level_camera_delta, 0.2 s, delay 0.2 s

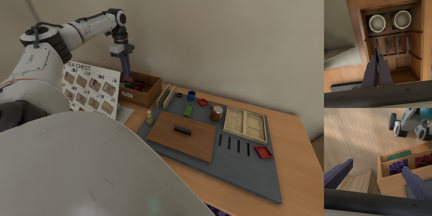R 366 230 -229, 0 100 0, -66 0 76, 128. L -187 361 640, -1 100 0, 41 0 91, 6. Base. Head 49 44. Camera 532, 0 69 72, 100 0 0

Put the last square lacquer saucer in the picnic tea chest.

L500538498500501499494 B500500500
